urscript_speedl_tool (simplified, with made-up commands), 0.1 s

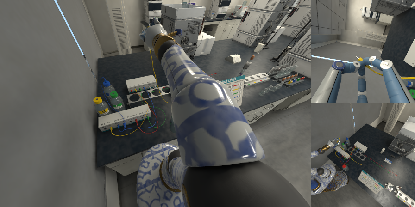R -26 136 558, -28 -1 96, -31 95 -8, 0, tips 0 -3 138, 10 2 143, -10 2 143. Base. Camera 796, 0 75 66, 100 0 0

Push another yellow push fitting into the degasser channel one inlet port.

speedl(in_tool([-0.086, 0.143, -0.046, -0.38, 0.05, -0.05]), a=5)
rq_move(219)
set_thumb([0.000, 0.000, 0.000])
set_index([0.000, 0.000, 0.000])
set_middle([0.000, 0.000, 0.000])
set_base([0.000, 0.000, 0.00])
